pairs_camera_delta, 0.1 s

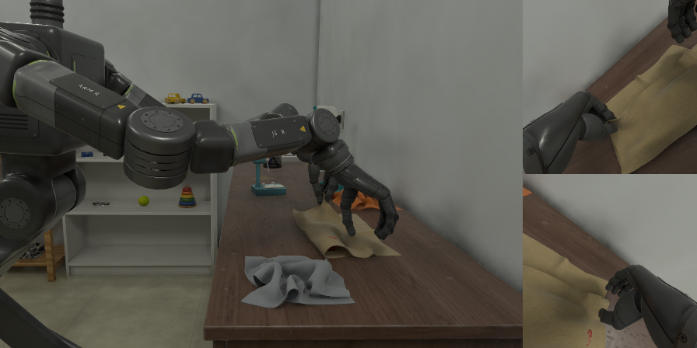R 205 110 832, 1 98 18, 100 0 -3, 37, tips 15 20 124, 21 72 126, 4 73 125, -13 73 122, -28 75 109. L 155 62 1062, 0 98 19, -100 0 3, 0, tips 15 -41 125, 21 -54 126, 3 -48 126, -13 -47 122, -27 -49 110. Base. Camera 1108, 1 -98 -18

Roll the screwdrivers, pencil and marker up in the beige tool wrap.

R: position x=+2 y=+8 z=+5 rotation rx=+0.1 ry=-2.4 rz=-0.4 grip=+1 thumb thumb_x=+0 thumb_y=-1 thumb_z=+0 index index_x=+0 index_y=+0 index_z=+0 middle middle_x=+0 middle_y=+0 middle_z=+0 ring ring_x=+0 ring_y=+0 ring_z=+0 little little_x=+0 little_y=+0 little_z=+0 | L: position x=+0 y=+0 z=+0 thumb thumb_x=+1 thumb_y=-23 thumb_z=-9 index index_x=-2 index_y=+15 index_z=-6 middle middle_x=+1 middle_y=+7 middle_z=-4 ring ring_x=+0 ring_y=-1 ring_z=+0 little little_x=+0 little_y=+0 little_z=+0 | base forward=+0 left=+0 turn_left=+0.0
